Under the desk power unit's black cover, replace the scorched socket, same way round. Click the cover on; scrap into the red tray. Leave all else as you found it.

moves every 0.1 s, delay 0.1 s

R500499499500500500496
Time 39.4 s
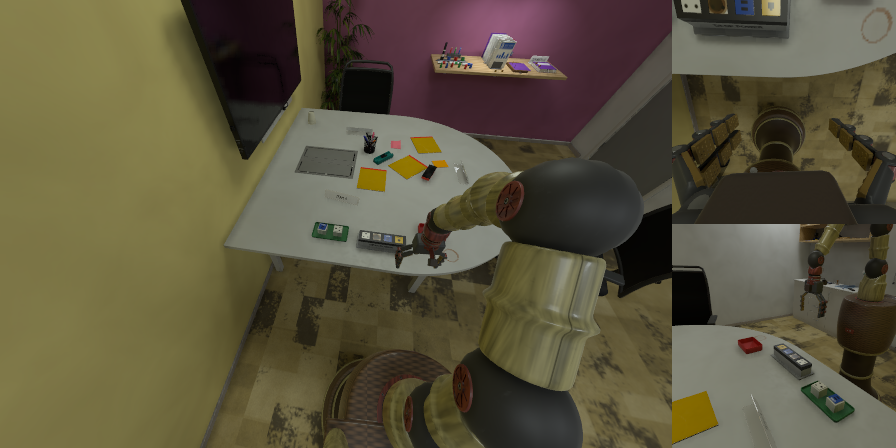C552 R579697352500600500600500491132e563546289

R498500504500496500500
R496503512500491500490
R493505519500486500500
R492507523500482500486
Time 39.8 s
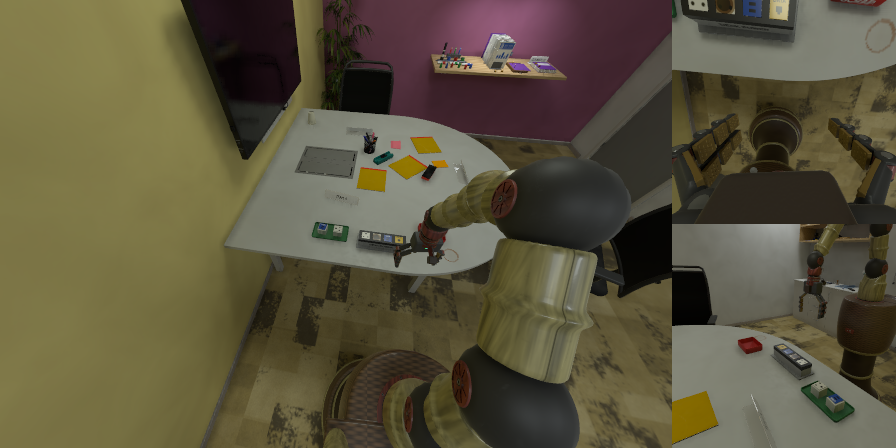C552 R578698355500600499600500499129e563547291

R491507525501481500500
R491507525501481500493
R491507524501481500500
R491507524500481500491
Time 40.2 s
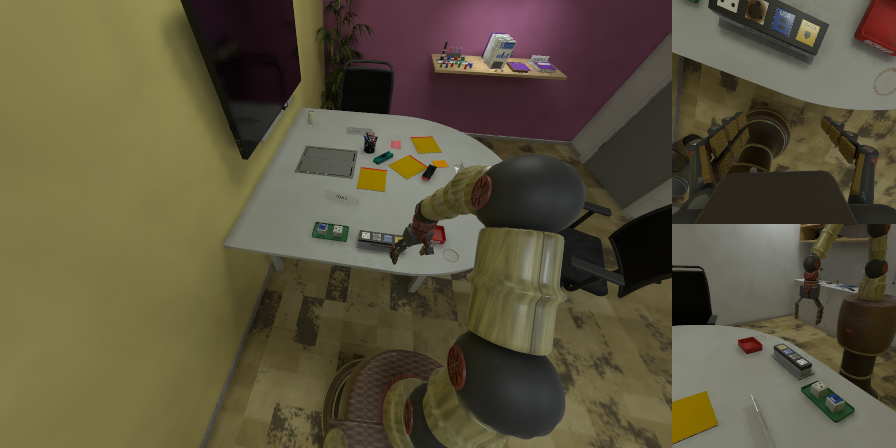C552 R574701366500600499596500527111e562551299

R491507525500481501500
R492507526501481501492
R492507525501481500500
R491507524501481500492
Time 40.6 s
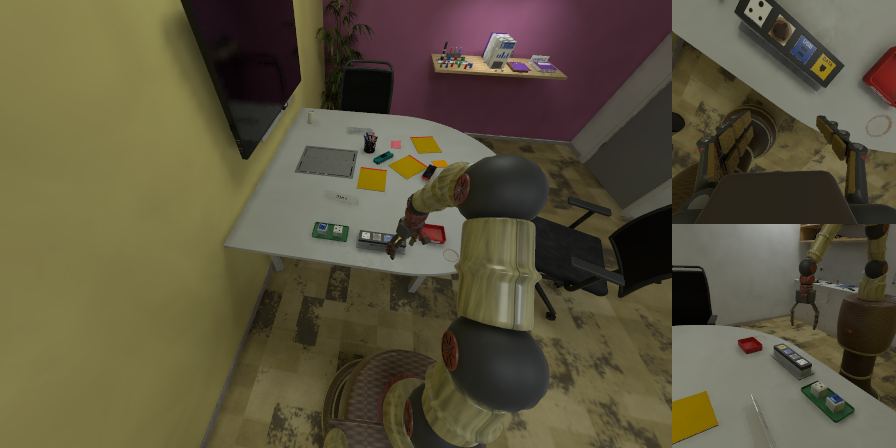C552 R570705376500600499585501552100e561557307

R491507524501480500500
R491507525501480500492
R491508526501481500500
R491509528501482500492
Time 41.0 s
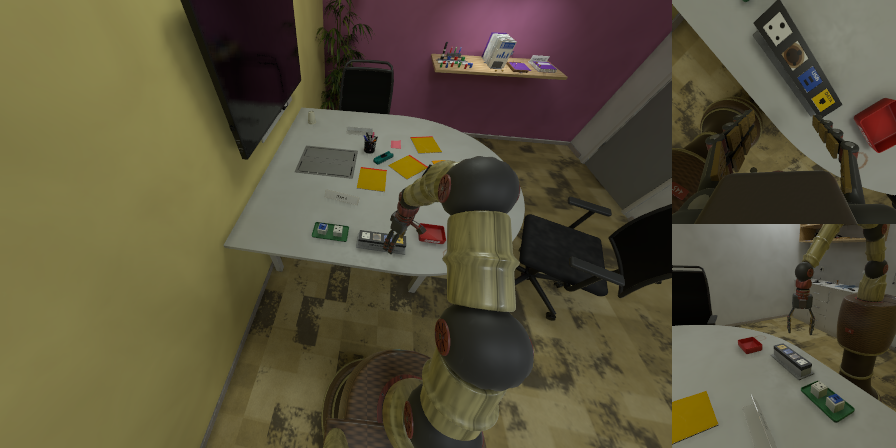C552 R566709387500600499567500575089e559563314

R491510527500482500500
R491510526500481501492
R492511524501481501500
R493511522501481500493
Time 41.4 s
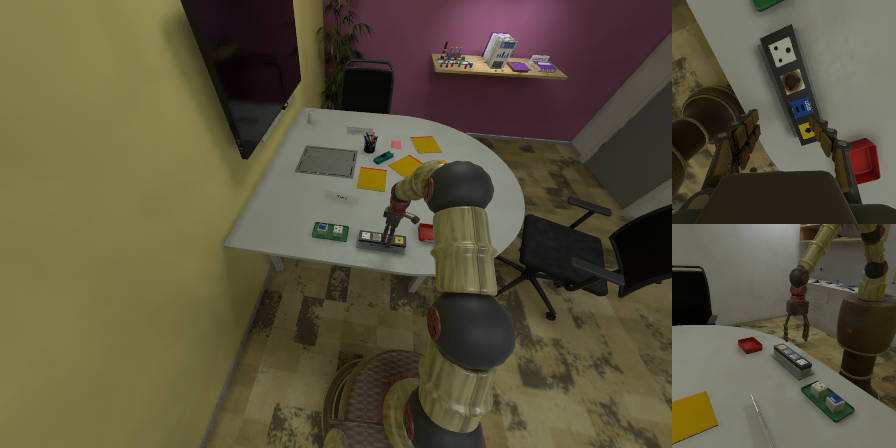C552 R562713399500600499544501590078e557571322

R494511518501481500500
R494510515501482500500
R496507510501487500500
hold
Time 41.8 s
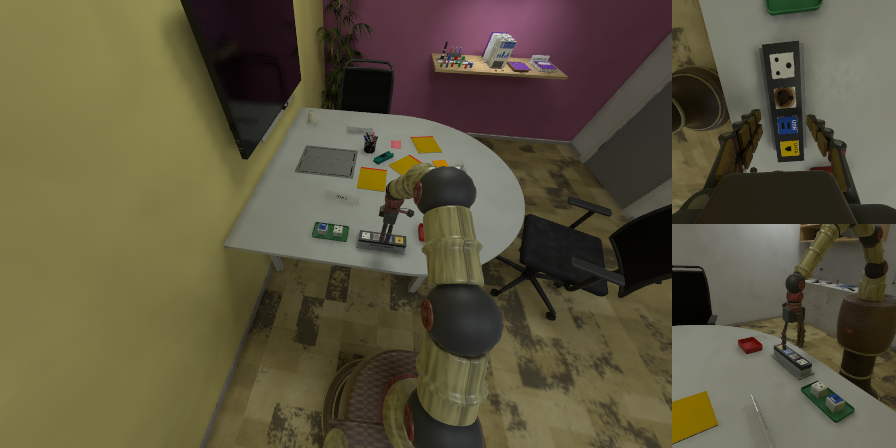C552 R559719406500600499519501598073e556579328

hold
hold
hold
R501499499
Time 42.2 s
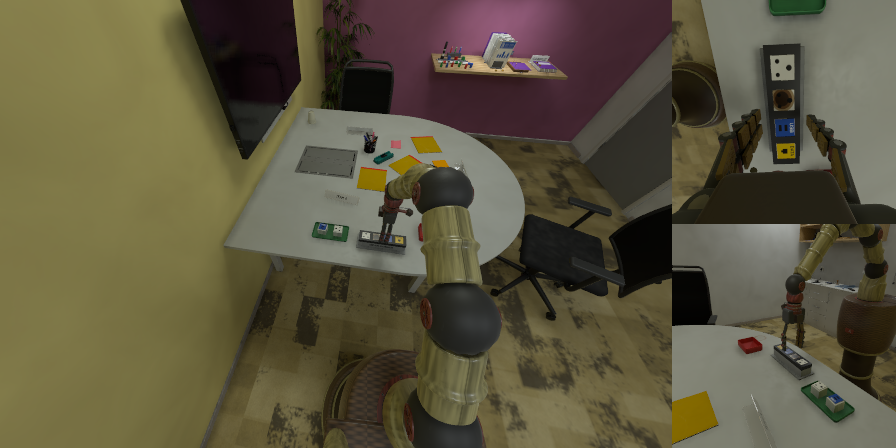C552 R559719407500600499516500599073e555580329

hold
hold
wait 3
R502497498
hold
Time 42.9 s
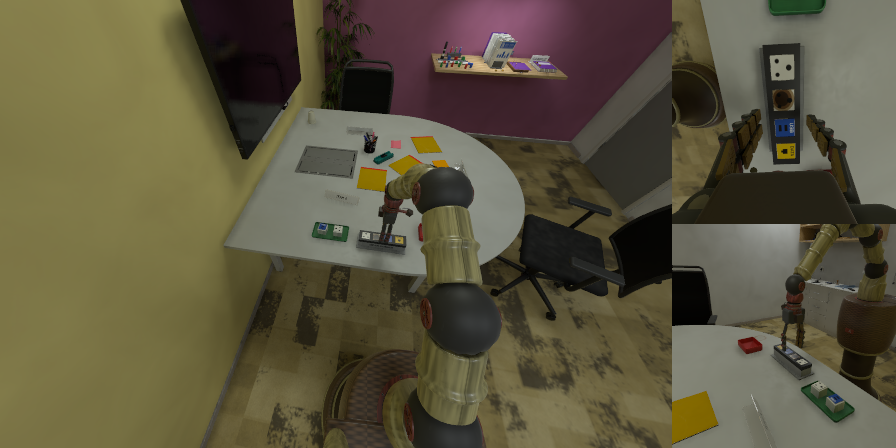C552 R559719407500600500517500599073e556580329

hold
hold
R500504499
R500510499
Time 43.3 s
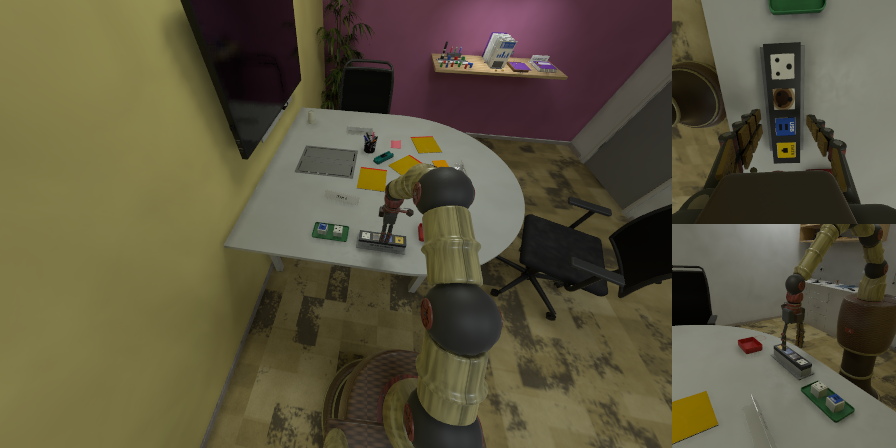C552 R559719407500600500517500599073e556579328

R501515499
R501516500
R501514499
R500511499500500501477
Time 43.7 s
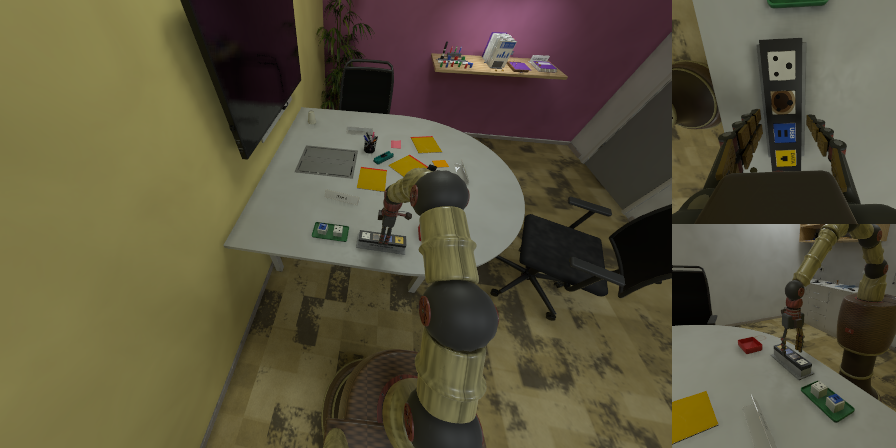C552 R559726407500600499517501599073e556583331

R501506499
R501502499501500500500
R501500499
hold
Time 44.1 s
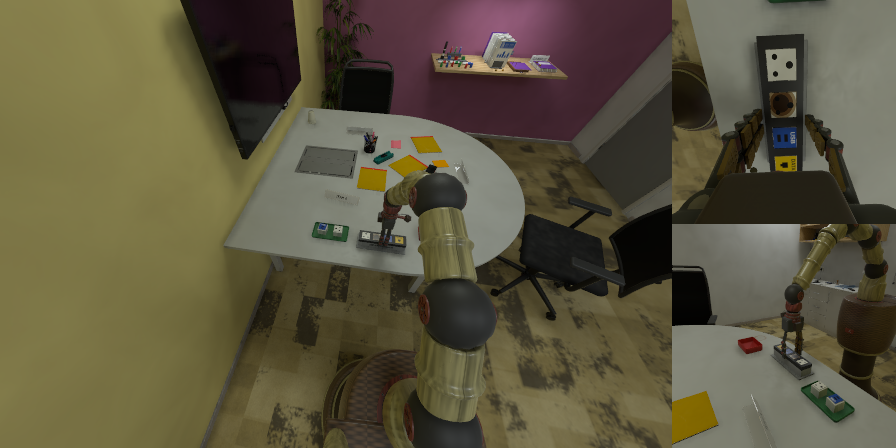C552 R559729407500600500517500599065e556586332

hold
R500499498500500500490
R500499498500500500490
hold
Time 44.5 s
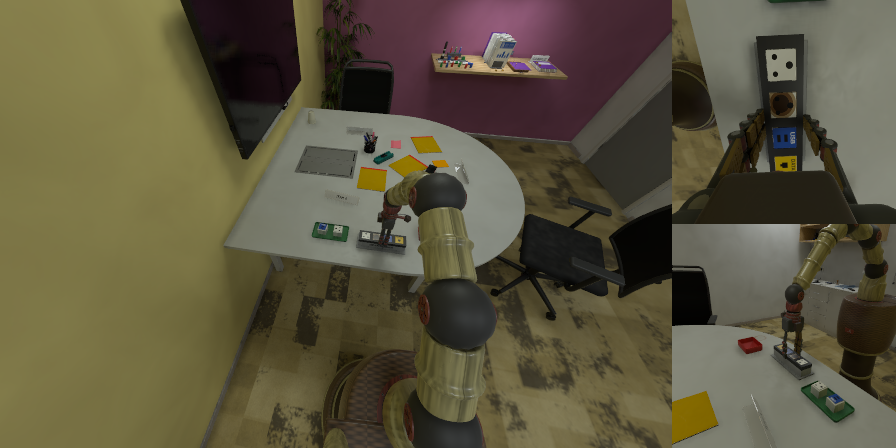C552 R559729407500600500517500599058e556586332

hold
R501494498
R501488498
R501481499
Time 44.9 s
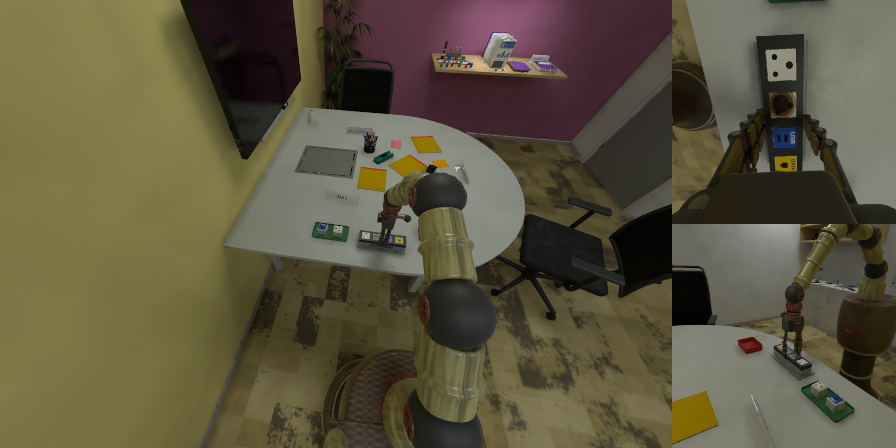C552 R559729406500600500517500599058e556585331

R500478499
R501483498
R501486500
R501490500
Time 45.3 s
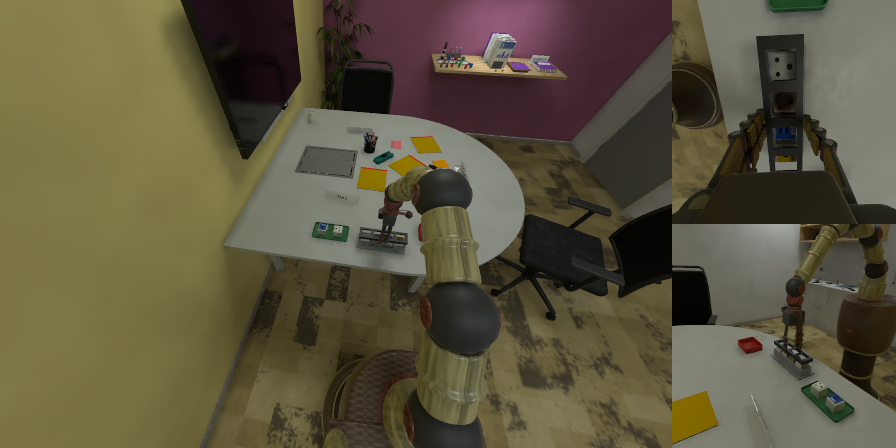C552 R559721407500600500517500599058e556581330

hold
hold
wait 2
R502498507
R504498517
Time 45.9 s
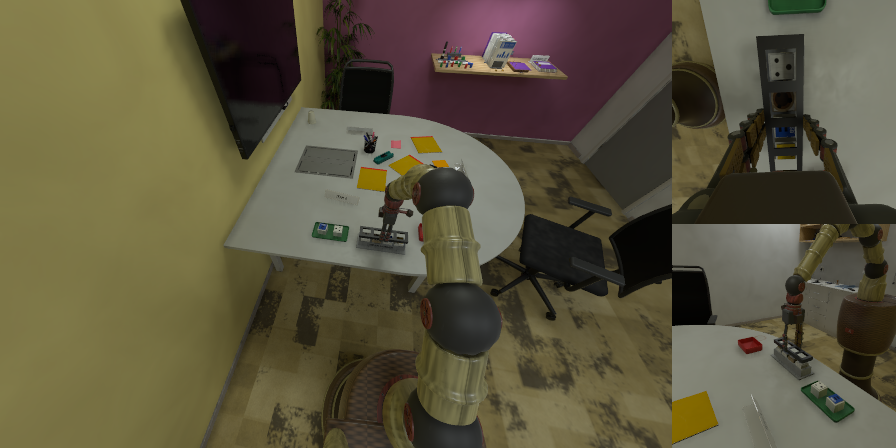C552 R559720407500600500517500599058e556580329

R507499529
R508500537
R509500544
R509504545
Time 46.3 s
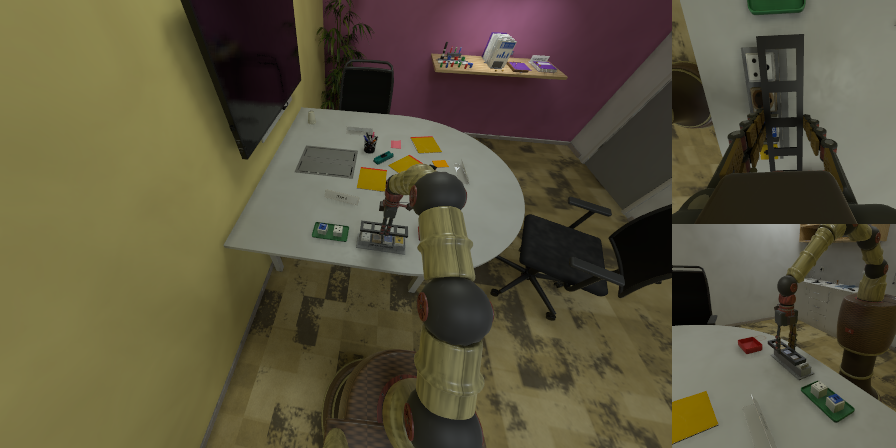C552 R561720418500600499517501599058e557588334

R508517535
R505531522
R503535509
R502529502
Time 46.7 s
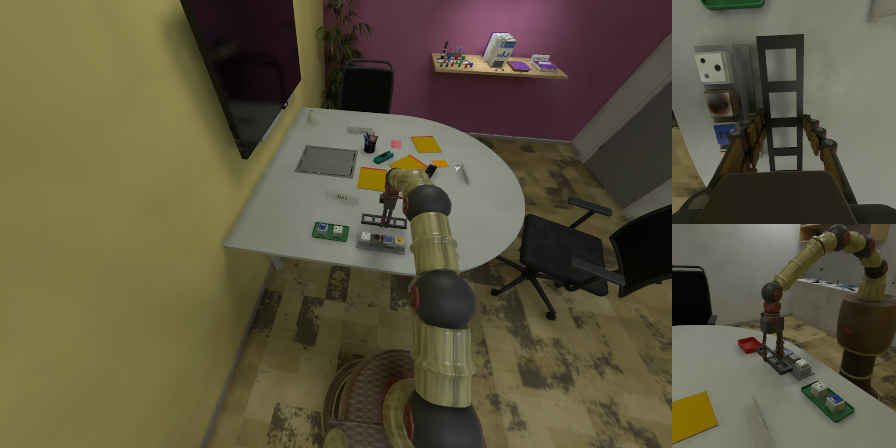C552 R564728433500600499516501599058e558605342

R501521498
R500515498
R500508499
R501504499500500500515
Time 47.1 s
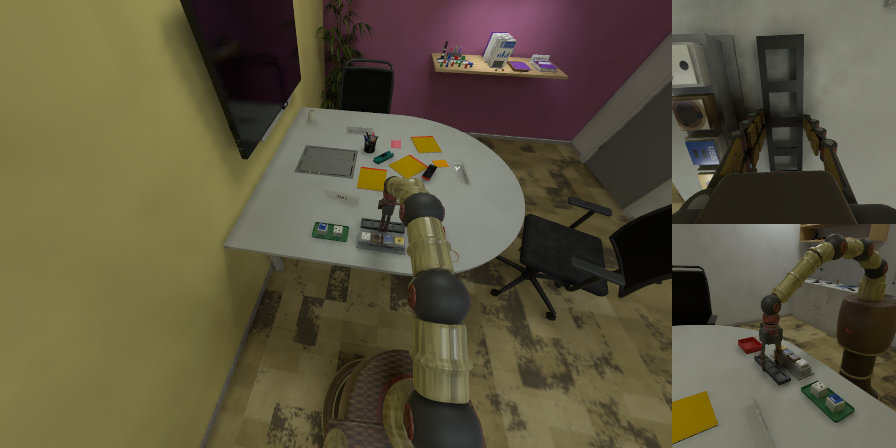C552 R564738434500600500516500599058e558613344

R501500499
hold
hold
hold
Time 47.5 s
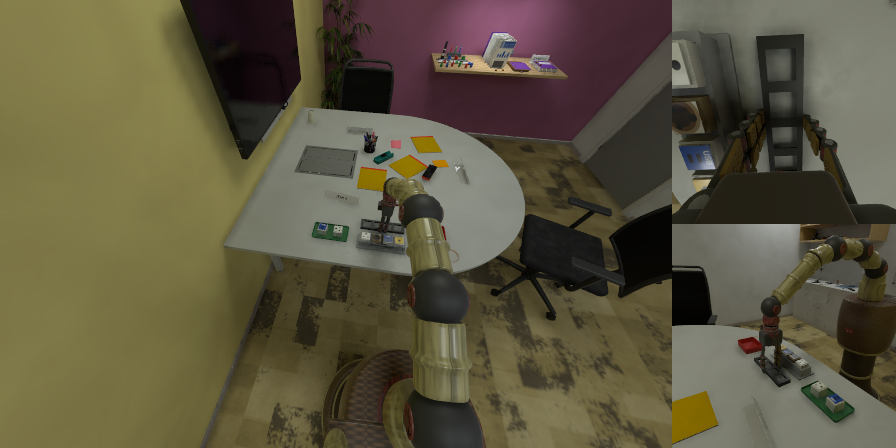C552 R564739434500600500516500599058e559614345

hold
hold
hold
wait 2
R501490499
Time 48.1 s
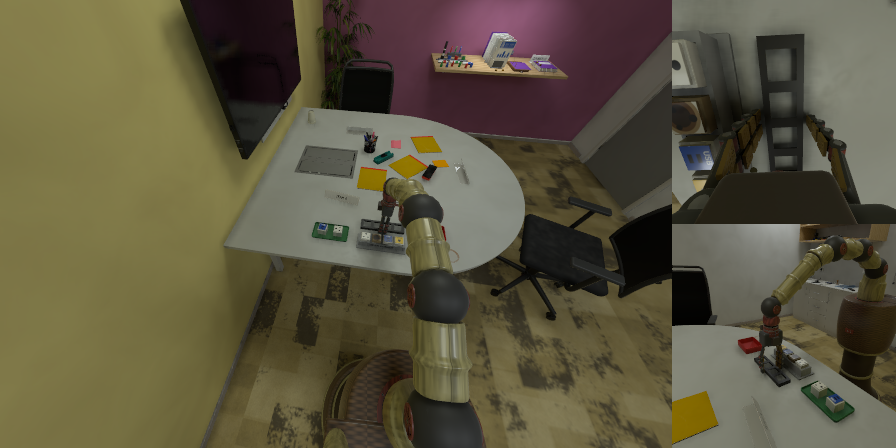C552 R564740434500600500516500599073e558614345

R501481499
R501469499
R500462496500500500494
R496458489
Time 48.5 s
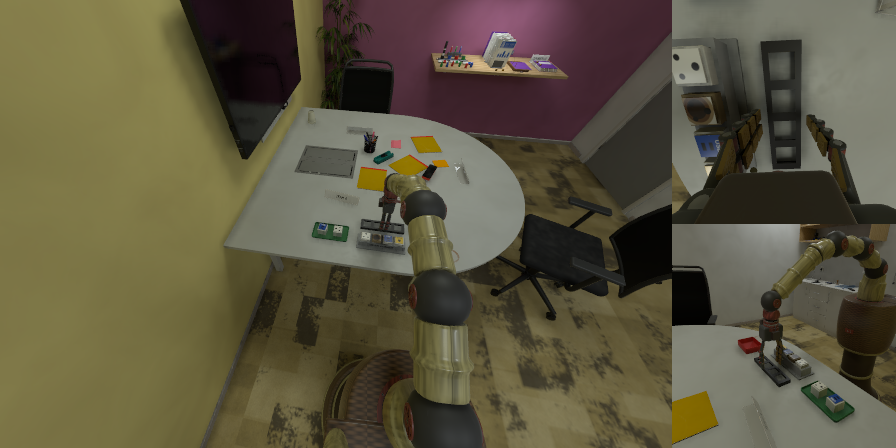C552 R564731434500600500516500599073e558609343

R491462477500500500490
R485476465
R482489458499500500487
R481498457
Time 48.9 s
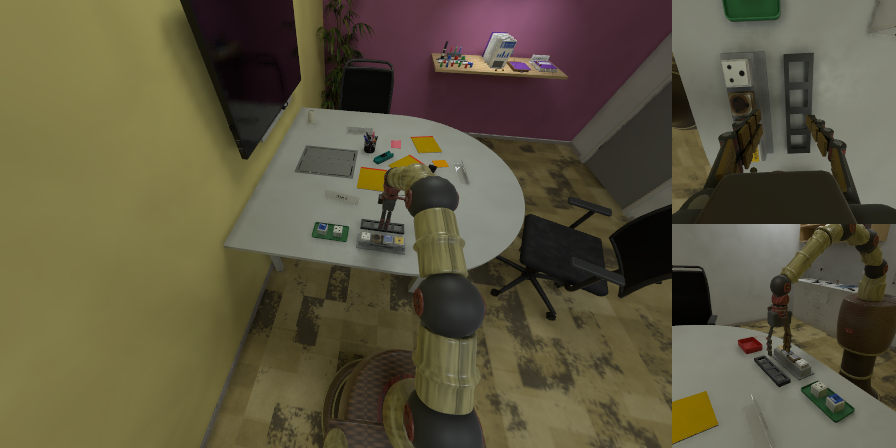C552 R559719424500600501517499599073e556592337

R484499462
R488500470499500501500
R492499479499500501492
R496499489
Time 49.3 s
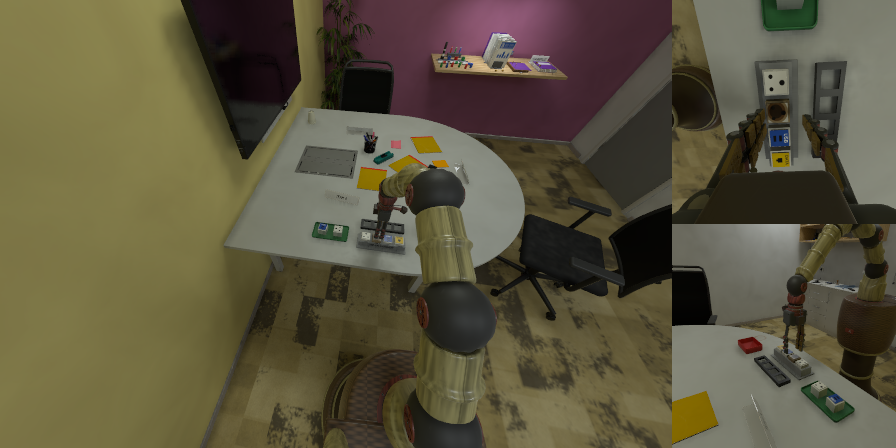C552 R553719410500600500517500599059e553582330

hold
hold
hold
hold
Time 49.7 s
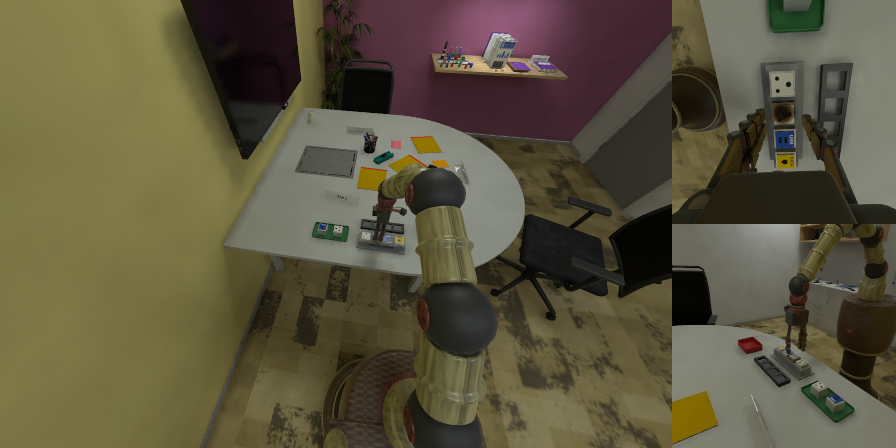C552 R552719408500600500517500599059e552581329

R501503498
R501510499
R500516499
R500516500
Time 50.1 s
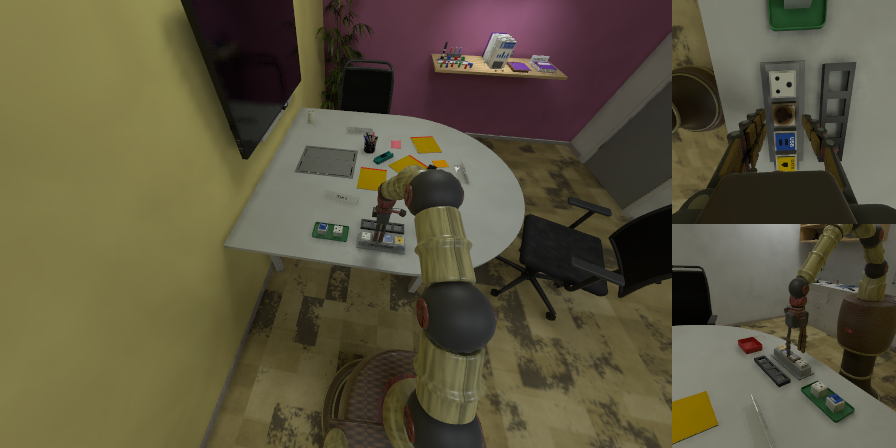C552 R553722408500600499517501599059e552582330

R500514499
R501511498500500500477
R501506499
R501502499
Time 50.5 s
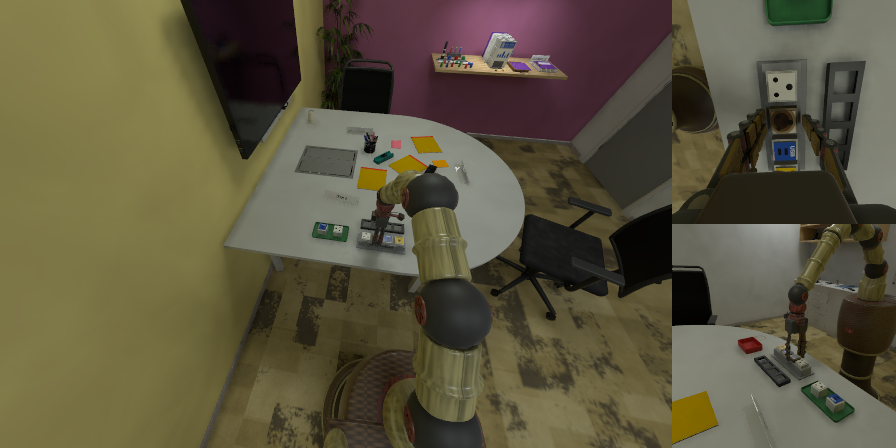C552 R552729408500600499517501599059e552586332

R500500499501500500500
R500499499501500500477
R501498499
hold
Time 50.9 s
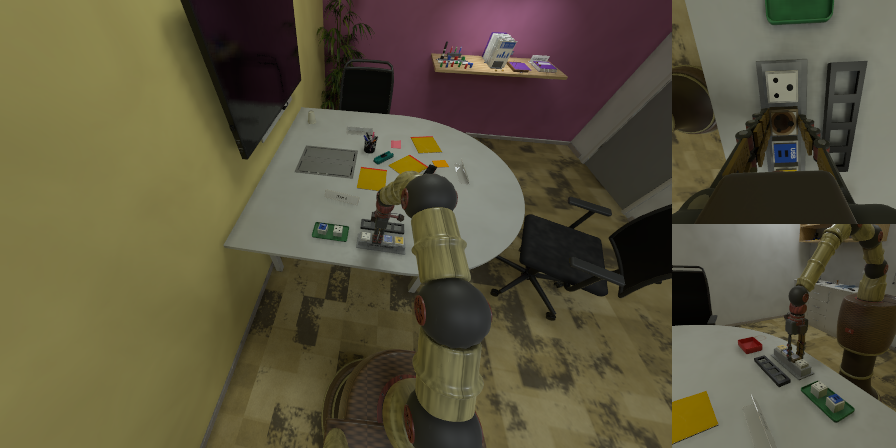C552 R552729408500600500517500599044e552587332

hold
hold
hold
R501491500
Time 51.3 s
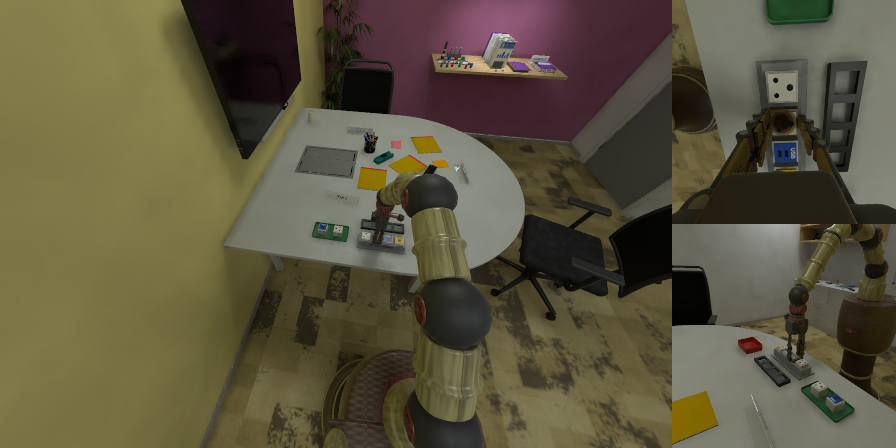C552 R552729408500600500517500599044e552587332

R501483500
R501474500
R501469499
R501469499
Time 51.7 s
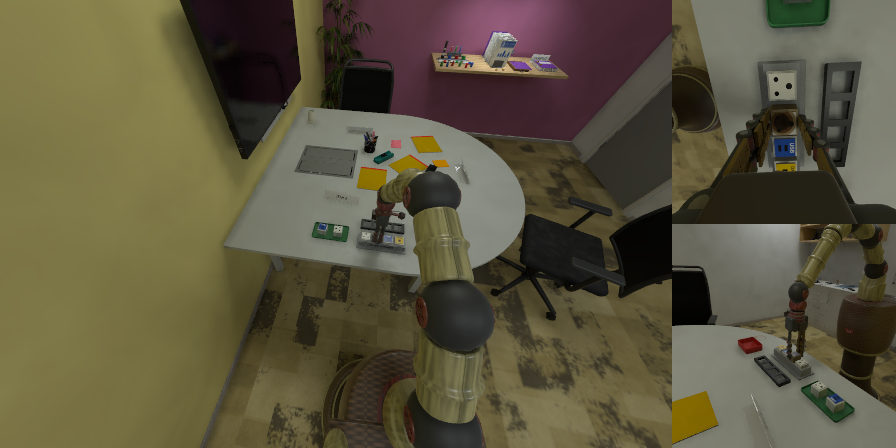C552 R552724407500600499517501599044e552584330

R501474499
R500488499
R500496500
hold
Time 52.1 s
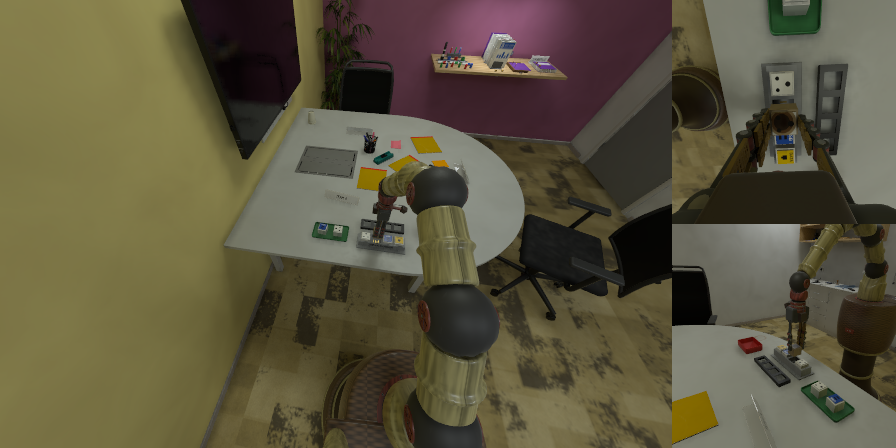C552 R552716409500600500517500599044e552579328

R501498499
hold
hold
hold
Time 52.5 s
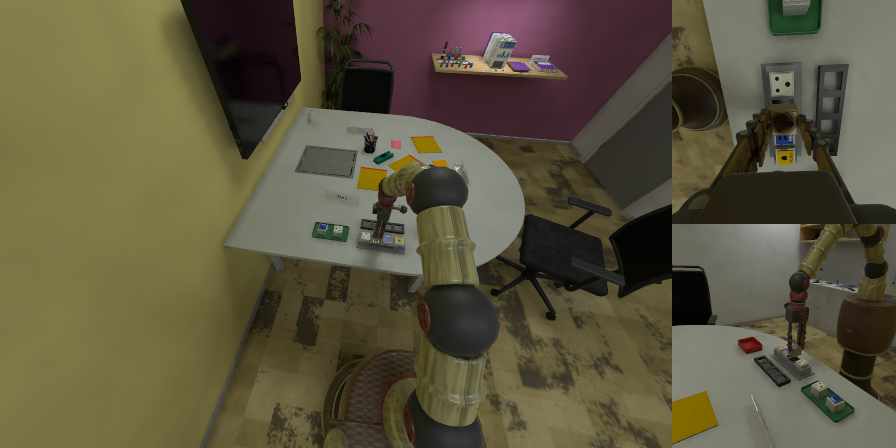C552 R552716408500600500517500599044e552579328

hold
R510498500
R522498502
R536498504
R546499506500501500500
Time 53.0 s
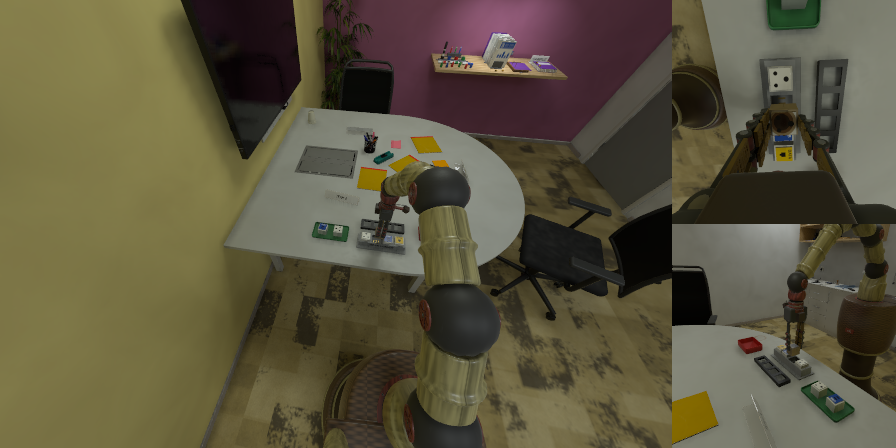C552 R557716409500600500517500599044e555579328

R553499507
R556499507
R557498507
R557498507500501499500
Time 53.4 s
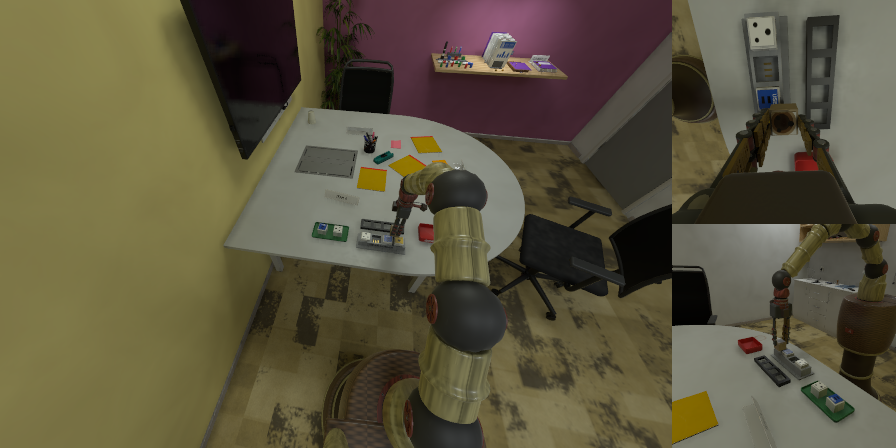C552 R577716412499600500517501598044e565583330

R557498507
R557499507500501500500
R557498507501501500500
R556499507
